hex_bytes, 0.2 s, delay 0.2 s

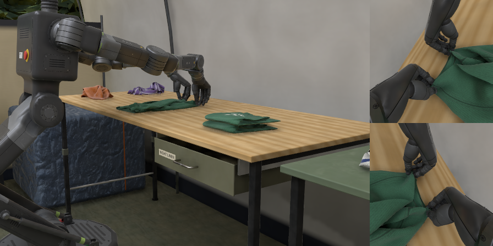R 61 266 2007, -3 100 -6, 37 7 92, 0, tips 15 40 122, 22 54 127, 5 39 121, -13 47 122, -27 48 109. L -16 264 2114, -7 100 0, -100 -7 1, 0, tips 16 -40 125, 22 -55 126, 3 -52 127, -13 -47 122, -27 -49 110. Base. Camera 1062, 0 18 98, 100 0 0

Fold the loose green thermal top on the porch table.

8217B076A7E17FA801FF080080080080080080080080080080080080080080080082984C77182A7F37FAFFF800800800800800800800800800800800800800800800800800800
